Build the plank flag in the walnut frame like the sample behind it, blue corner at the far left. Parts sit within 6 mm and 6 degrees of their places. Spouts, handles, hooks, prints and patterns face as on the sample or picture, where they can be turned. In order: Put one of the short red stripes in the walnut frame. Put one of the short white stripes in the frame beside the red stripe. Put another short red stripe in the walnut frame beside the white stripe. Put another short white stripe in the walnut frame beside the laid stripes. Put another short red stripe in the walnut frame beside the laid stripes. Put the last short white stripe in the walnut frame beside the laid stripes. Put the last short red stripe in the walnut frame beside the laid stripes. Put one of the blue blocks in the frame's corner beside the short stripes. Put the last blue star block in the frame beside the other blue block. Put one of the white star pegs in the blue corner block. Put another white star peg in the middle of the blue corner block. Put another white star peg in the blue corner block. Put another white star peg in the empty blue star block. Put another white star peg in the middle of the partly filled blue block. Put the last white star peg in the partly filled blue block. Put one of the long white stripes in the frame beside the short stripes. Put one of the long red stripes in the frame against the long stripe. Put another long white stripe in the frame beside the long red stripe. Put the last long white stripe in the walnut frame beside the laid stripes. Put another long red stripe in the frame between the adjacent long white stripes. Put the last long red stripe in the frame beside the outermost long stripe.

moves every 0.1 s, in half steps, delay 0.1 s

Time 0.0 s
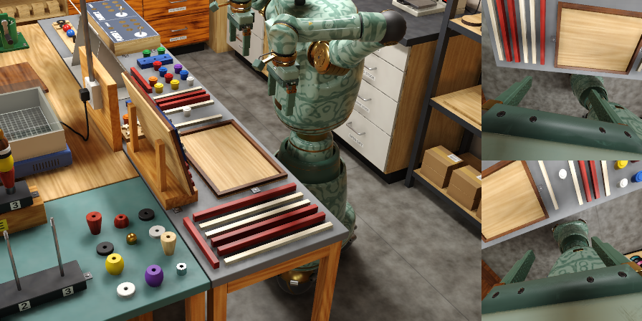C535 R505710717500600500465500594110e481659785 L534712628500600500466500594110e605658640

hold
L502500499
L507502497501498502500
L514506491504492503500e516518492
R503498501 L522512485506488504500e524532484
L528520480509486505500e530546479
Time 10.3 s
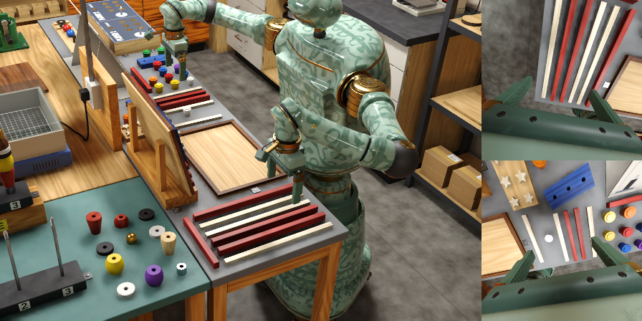C535 R452737722500600500454500589110e478705785 L533737563500600500455500589110e601705553

R494502510500492500460
R487504519500484500460
R480508532500474500460
R473510542500468500460
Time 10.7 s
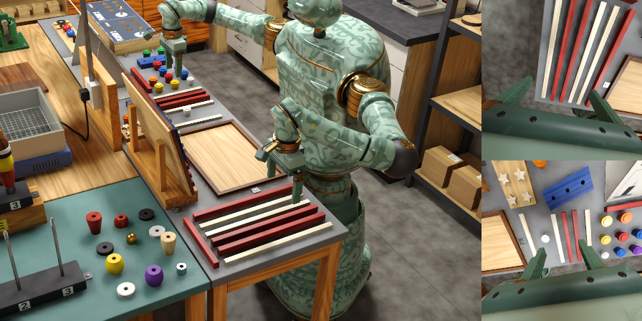C535 R449737725500600500447500585050e478706786 L533737563500600500455500589110e601705553

R471512545500464500485
R471512545500462500500
R470512543501462502500
R468512544501464502500
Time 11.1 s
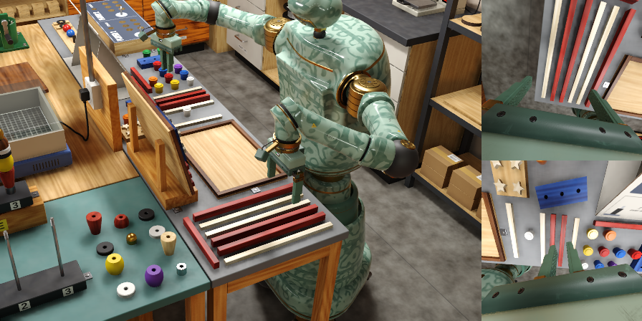C535 R443740734500600500426501567020e481708790 L533737563500600500455500589110e601705553

R469512546500464500500
R471512545500464500500
R471512545501462502500
R470512543501462502500
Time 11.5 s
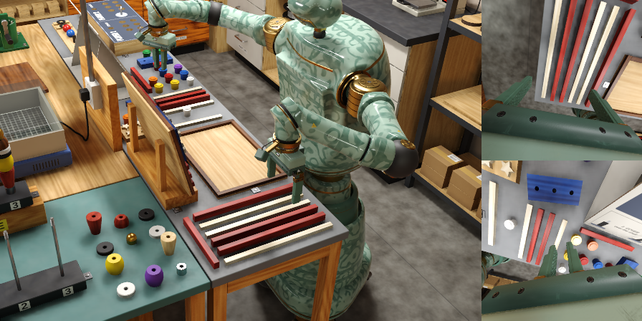C535 R436743744501600499411501545020e484710792 L533737563500600500455500589110e601705553

R470512543501462502500
R469512546500462500500
R469512546500462500500
R471512545501464502500
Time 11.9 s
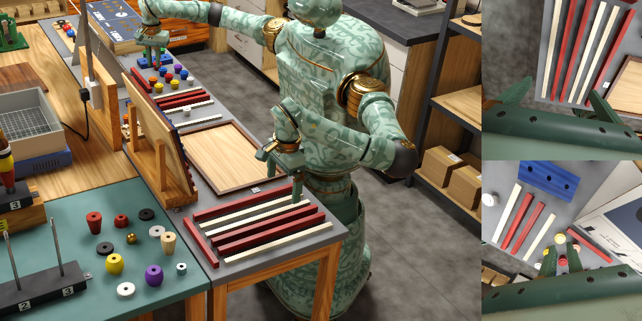C535 R429746753501600499402501518020e485712793 L533737563500600500455500589110e601705553

R470512543501464502500
R470510543501462502500
R468512544501462502500
R468512544501462502500
